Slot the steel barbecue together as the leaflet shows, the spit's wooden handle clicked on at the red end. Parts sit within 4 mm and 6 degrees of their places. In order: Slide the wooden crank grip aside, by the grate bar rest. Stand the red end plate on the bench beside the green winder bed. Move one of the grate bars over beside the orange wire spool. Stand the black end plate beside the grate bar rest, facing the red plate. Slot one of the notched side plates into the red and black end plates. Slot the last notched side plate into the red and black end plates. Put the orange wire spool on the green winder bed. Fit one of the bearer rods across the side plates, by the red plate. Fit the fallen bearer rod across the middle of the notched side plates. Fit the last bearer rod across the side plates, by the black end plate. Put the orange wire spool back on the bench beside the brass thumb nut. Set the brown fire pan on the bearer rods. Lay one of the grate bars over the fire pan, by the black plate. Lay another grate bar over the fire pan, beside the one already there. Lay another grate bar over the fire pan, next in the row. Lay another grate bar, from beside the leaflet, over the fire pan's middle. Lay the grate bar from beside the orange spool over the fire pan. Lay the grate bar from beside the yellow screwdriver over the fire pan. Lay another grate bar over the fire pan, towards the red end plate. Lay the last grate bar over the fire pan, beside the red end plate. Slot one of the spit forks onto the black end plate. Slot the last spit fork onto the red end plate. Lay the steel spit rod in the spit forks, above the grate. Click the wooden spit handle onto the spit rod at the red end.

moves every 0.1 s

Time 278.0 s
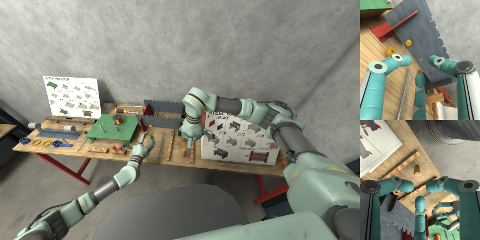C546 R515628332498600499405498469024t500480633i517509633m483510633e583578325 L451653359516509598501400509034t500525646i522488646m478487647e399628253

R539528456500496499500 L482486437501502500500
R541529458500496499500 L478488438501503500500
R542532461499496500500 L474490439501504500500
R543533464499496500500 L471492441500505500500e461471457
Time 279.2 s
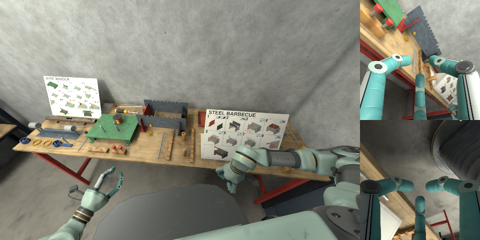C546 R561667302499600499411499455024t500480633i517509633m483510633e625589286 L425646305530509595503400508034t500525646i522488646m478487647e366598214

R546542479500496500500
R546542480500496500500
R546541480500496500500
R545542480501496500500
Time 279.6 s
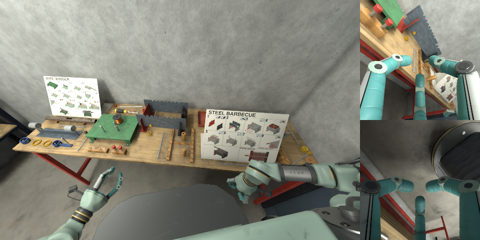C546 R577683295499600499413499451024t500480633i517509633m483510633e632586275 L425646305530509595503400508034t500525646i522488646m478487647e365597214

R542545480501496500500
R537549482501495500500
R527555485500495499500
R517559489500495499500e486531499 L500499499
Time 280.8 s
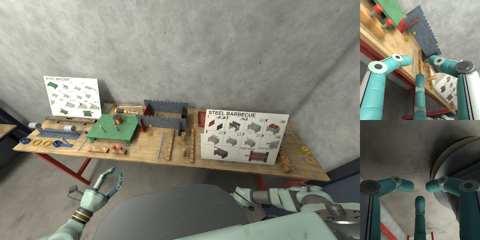C546 R579745289500600499422499437024t500480633i517509633m483510633e608622271 L425646305530509595503400508034t500525646i522488646m478487647e365597214

R480550504501496500500
R485539503501497499500
R493522502
R497510501
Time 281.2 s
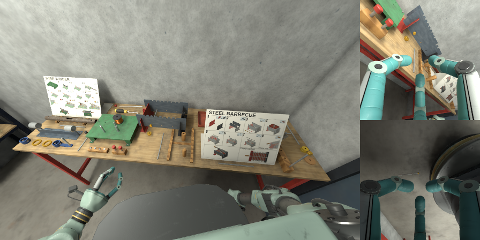C546 R574758290500600500424500435024t500480633i517509633m483510633e590633272 L425646305530509595503400508034t500525646i522488646m478487647e365597214

hold
L501499499
hold
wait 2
R500498499
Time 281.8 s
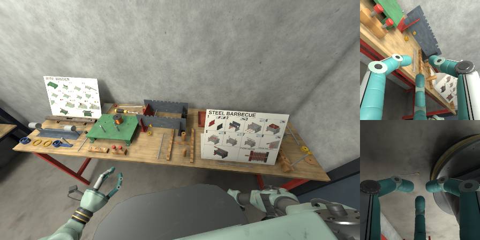C546 R574759290500600500424500435024t500480633i517509633m483510633e588633272 L425646305530509595503400508034t500525646i522488646m478487647e365597214

L501500500
hold
R500499499
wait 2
R500500499
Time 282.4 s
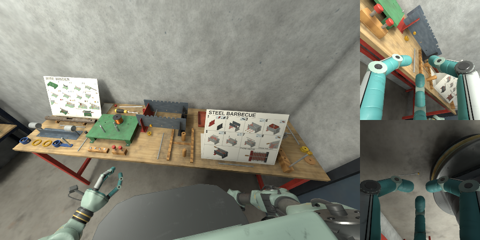C546 R574758290500600500424500435024t500480633i517509633m483510633e589633272 L425647305530509595503400508034t500525646i522488646m478487647e366597214

R500502499e500503501 L500501499e500503500
R500505499e500506501 L500505499e500507500
R500510500e501511502 L500510499e500512500
R500514500e501515501 L501513499e500516501
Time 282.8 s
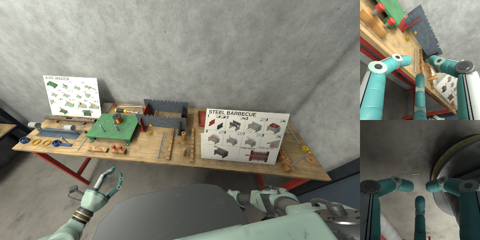C546 R574759290500600500424500435024t500480633i517509633m483510633e588633272 L425647306530509595503400508034t500525646i522488646m478487647e366598214

R501518500e501519501 L501517499e500519501
R500521500e501522500 L501520499e500523501
R501524500e499525500 L500524499e500526500
R500528500e494528500 L500528499e501529500
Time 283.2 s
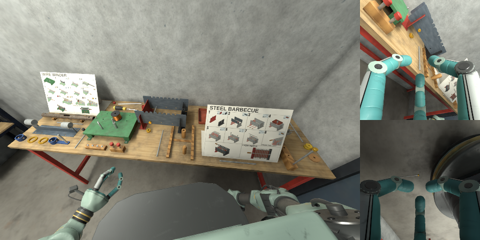C546 R574759290500600500424500435024t500480633i517509633m483510633e588634272 L425647305530509595503400508034t500525646i522488646m478487647e366598214

R500530500e491530500 L501530499e502530501
R500529500e492529500 L501529499e502529501
R501526500e497527500 L501526499e501527501
R501524499e500525500 L500523499e500525500
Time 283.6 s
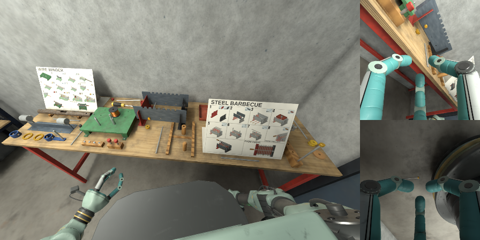C546 R574760290500600500424500435024t500480633i517509633m483510633e586635272 L425649305530509595503400508034t500525646i522488646m478487647e366599214

R500524499e500525501 L500523499e500525501
R500524500e500525501 L500523499e500525501
R500523500e502525501 L500523500e500525501
R500524500e501525500 L500523500e500526500
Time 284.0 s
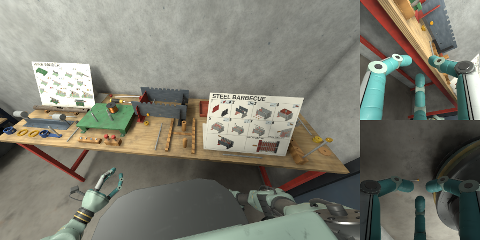C546 R574760290500600500424500435024t500480633i517509633m483510633e586635272 L425648305530509595503400508034t500525646i522488646m478487647e366598214

R501525499e500526500 L501524500e500526500
R500525499e500526500 L501524499e500526501
R500525499e499526500 L501525499e500527501
R500524500e500525501 L500524499e500526501
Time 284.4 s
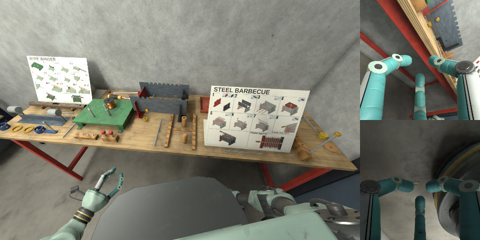C546 R574760290500600500424500435024t500480633i517509633m483510633e586635272 L425648306530509595503400508034t500525646i522488646m478487647e366598214

R501524500e501525501 L500524499e500525500
R500525500e500526501 L501524499e500526500
R501524500e501526500 L501524499e500526500
R500524500e501525500 L501524499e500526500
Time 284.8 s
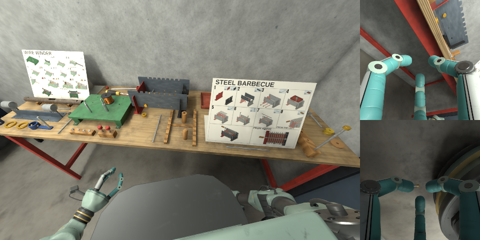C546 R574760290500600500424500435024t500480633i517509633m483510633e586634272 L425648306530509595503400508034t500525646i522488646m478487647e366598214

R500525500e500526500 L500525499e500526501
R500527499e498527500 L500526499e500527501
R500526499e499527500 L500526500e500527501
R500525499e499526500 L500525500e501527500
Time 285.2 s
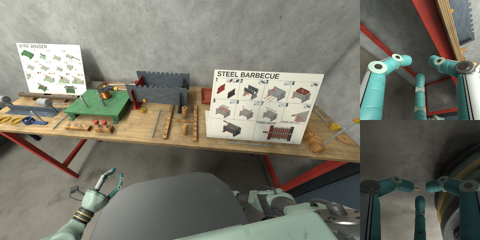C546 R574760290500600500424500435024t500480633i517509633m483510633e586635272 L425648305530509595503400508034t500525646i522488646m478487647e366598214

R500524500e500525500 L501524500e501526500
R500524500e501525500 L501523499e500525500
R500524500e501526501 L501524499e500526501
R500525500e500526500 L500525499e500526501
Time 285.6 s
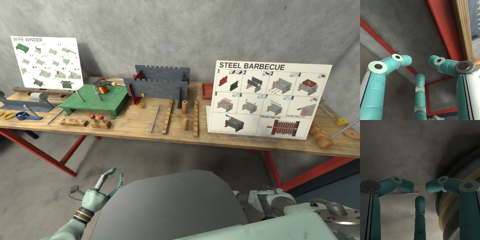C546 R574760290500600500424500435024t500480633i517509633m483510633e586634272 L425648306530509595503400508034t500525646i522488646m478487647e366598214

R500526500e498526500 L500526499e501527500
R500526500e498526500 L500525499e501527500
R500525499e500526500 L501525499e500527500
R500524500e502525501 L501524499e500526501
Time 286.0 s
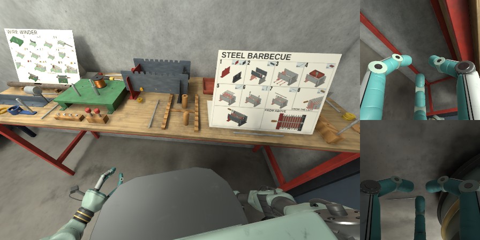C546 R574760290500600500424500435024t500480633i517509633m483510633e586635272 L425648305530509595503400508034t500525646i522488646m478487647e366598214

R501525500e501526500 L501525500e500526501
R501525500e500526500 L500525500e500526501
R500525500e500526500 L500525500e500526500
R499525499e500526500 L500524499e500526500
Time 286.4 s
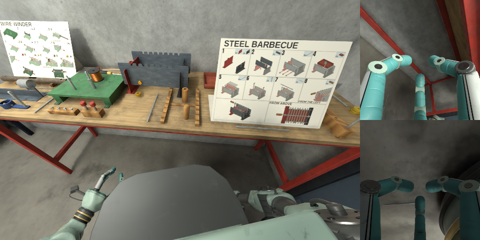C546 R574760290500600500424500435024t500480633i517509633m483510633e586634272 L425648306530509595503400508034t500525646i522488646m478487647e366598214

R500526499e499526500 L500525499e500527500
R500526500e499527500 L500526499e500527500
R500525500e501526501 L500525499e500527500
R500522500e506524501 L501522500e499525500
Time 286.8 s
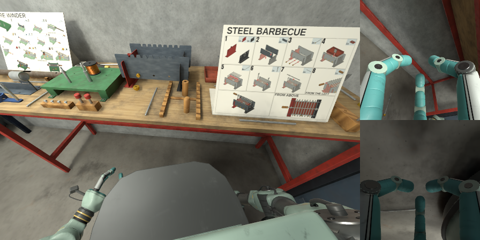C546 R574760290500600500424500435024t500480633i517509633m483510633e586634273 L425648306530509595503400508034t500525646i522488646m478487647e366598214

R501518500e510521501 L501518500e498522500
R501514500e507517501 L501514500e499517501
R500510500e503512500 L500510499e499512500
R499506499e499507500 L500505499
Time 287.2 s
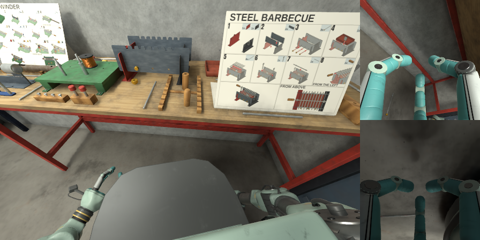C546 R574758290500600500424500435024t500480633i517509633m483510633e589633273 L425646306530509595503400508034t500525646i522488646m478487647e365597214

hold
hold
R500500500
hold
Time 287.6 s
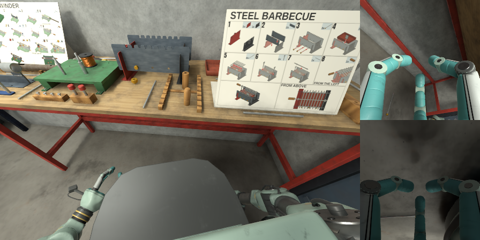C546 R574758290500600500424500435024t500480633i517509633m483510633e589633273 L425646306530509595503400508034t500525646i522488646m478487647e365597214

hold
hold
B502501501
B509507505
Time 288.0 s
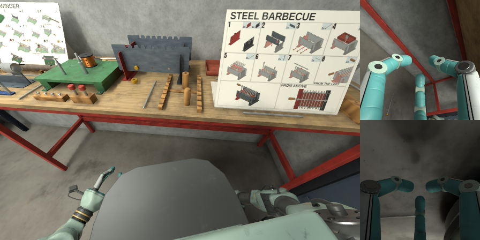C546 R574759291500600500424500435024t500480633i517509633m483510633e588633273 L425646306530509595503400508034t500525646i522488646m478487647e365597214

L500500500 B520517511
B532528517
B541535522
B546540525
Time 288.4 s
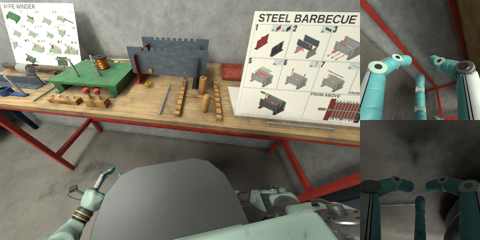C546 R574759291500600500424500435024t500480633i517509633m483510633e591633270 L425646306530509595503400508034t500525646i522488646m478487647e367597213

B547541526
B544538524
B538532521
B528523515
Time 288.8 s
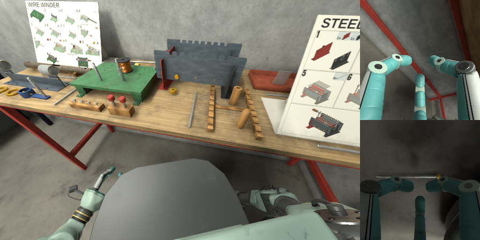C546 R574758290501600500424500435024t500480633i517509633m483510633e591633270 L425647305530509595502400508034t500525646i522488646m478487647e368597213

B516513509
hold
hold
hold
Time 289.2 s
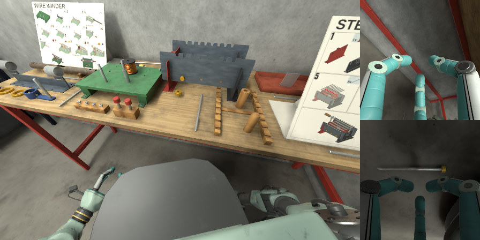C546 R574759291500600500424500435024t500480633i517509633m483510633e588633273 L425646305530509595503400508034t500525646i522488646m478487647e365597214

hold
hold
hold
hold
hold
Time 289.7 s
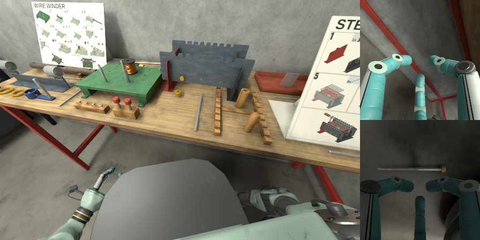C546 R574759290500600500424500435024t500480633i517509633m483510633e588633273 L425646306530509595503400508034t500525646i522488646m478487647e365597214

R500501500 L500501499
R500507500e500509500 L500507500e500509500
R500517500e499518500 L500517500e500518500
R500526499e497527500 L501526500e501527500
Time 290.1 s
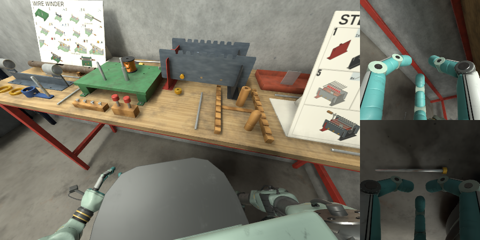C546 R574759290500600500424500435024t500480633i517509633m483510633e588632273 L425647306530509595503400508034t500525646i522488646m478487647e366596214

R500530500e493530500 L501529499e501529501
R500529500e494529500 L500528499e501528501
R501527501e496527500 L500526499e500527500
R500523500e501525500 L500523500e500525500
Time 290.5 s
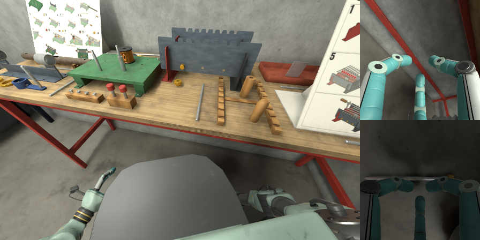C546 R574760290500600500424500435024t500480633i517509633m483510633e586633273 L425648306530509595503400508034t500525646i522488646m478487647e366597214

R500518500e508520501 L500517500e498521500
Re510512501 L500509500e498513500
hold
hold
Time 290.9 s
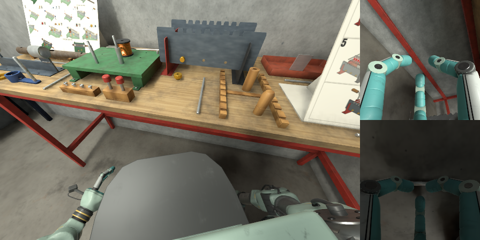C546 R574758290500600500424500435024t500480633i517509633m483510633e589633273 L425646306530509595503400508034t500525646i522488646m478487647e365597214

hold
hold
hold
R503504502
R505507504500499500500
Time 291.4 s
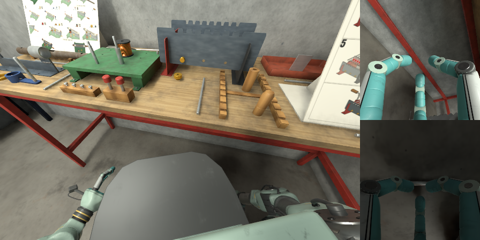C546 R574759290500600500424500435024t500480633i517509633m483510633e588633273 L425646306530509595503400508034t500525646i522488646m478487647e365597214

R507510506
R506510506
R504510504
R502509502
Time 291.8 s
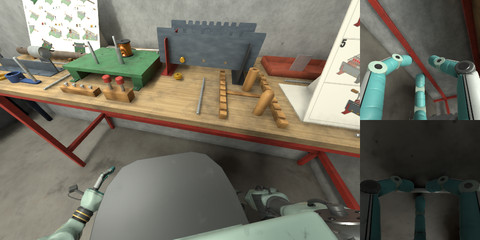C546 R576763293500600500425500434024t500480633i517509633m483510633e580636273 L425646306530509595503400508034t500525646i522488646m478487647e365597214

R501507500
R500505500
R500503500
hold
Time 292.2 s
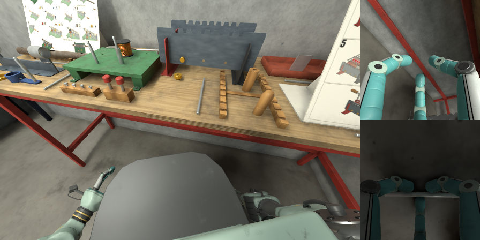C546 R576765293500600500425500434024t500480632i517509632m483510632e573639271 L425646306530509595503400508034t500525646i522488646m478487647e366597214

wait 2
Ri501500501
Rt500504501i497498501m503498501
Rt500505501m503497501
Ri496498501
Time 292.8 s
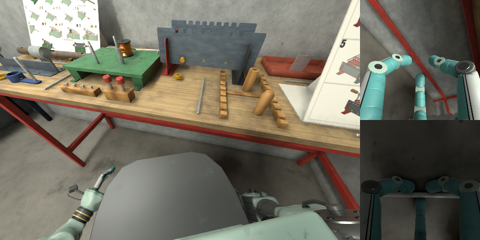C546 R577765293500600500425500434021t500482633i516510632m484511632e572639272 L425647306530509595503400508034t500525646i522488646m478487647e366597214

Rt500504500i496497500m504497500
Rt500504500i496497500m504497500
Ri496497500m504497500
Rt500504500i496497500m504497500
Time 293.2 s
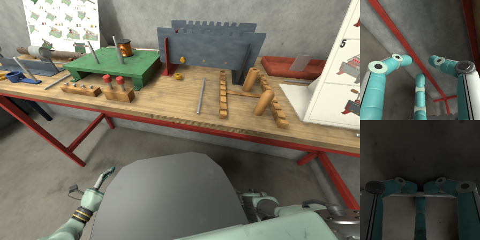C546 R577765293501600500425500434014t500486632i513508632m487509632e572639272 L425647306530509595503400508034t500525646i522488646m478487647e366597214

Rt500504500i496497500m501498500
Rt500504500i496497500m499499500
Rt500504500i496498500
Rt500499500i496498500
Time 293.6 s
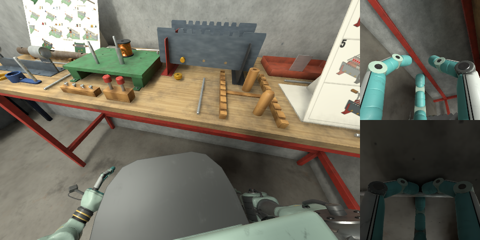C546 R577765293501600500425500434010t500489632i510506632m486508632e572639271 L425647306530509595503400508034t500525646i522488646m478487647e366597214

hold
Ri496497500
R498500499m500501501
hold
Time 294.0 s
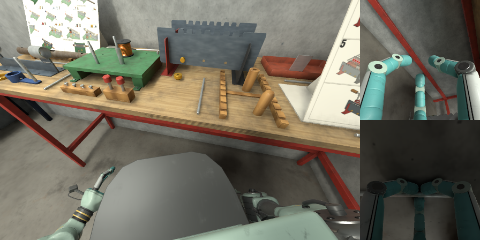C546 R577765293501600500425500434010t500488632i509505632m485507632e572639271 L425647306530509595503400508034t500525646i522488646m478487647e366597214

Ri499500500m501501500
Rt500508495i489494492m512495493
Rt500516489i480489481m521489483
Rt500520483i475487472m527486474
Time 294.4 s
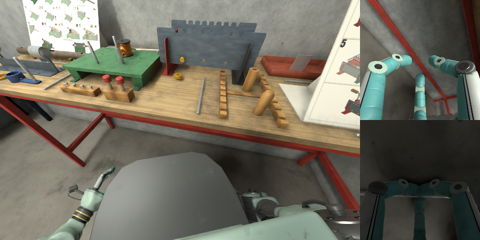C546 R576765293500600500425500434003t500492630i506502630m487506631e572640271 L425647306530509595503400508034t500525646i522488646m478487647e366597214

Rt500517485i477488475
Rt500518485i476487474m526486475
hold
hold
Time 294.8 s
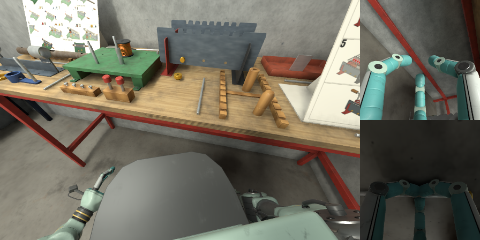C546 R576765293500600500425500434002t500493630i505502630m488506630e572640271 L425646306530509595503400508034t500525646i522488646m478487647e366597214

hold
R500496502
R500493501
R500489501
